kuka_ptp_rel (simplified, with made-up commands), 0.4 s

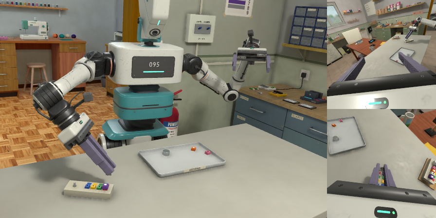R joints 67 45 -38 57 92 -88 -59, 629 -324 80, 29 58 -76, 89 -45 0, 15. L joints -4 55 68 126 -67 88 -15, 358 361 308, 76 -58 -30, -62 -78 -6, 128. Torso joints 344. Base. Camera 1401 -536 518, -86 41 -30, 41 91 7

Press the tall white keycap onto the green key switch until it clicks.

R: PTP_REL {A1 1.43, A2 -0.92, A3 0.11, A4 -7.76, A5 -0.56, A6 -1.02, A7 -6.37}
R: GRIP(0.0)
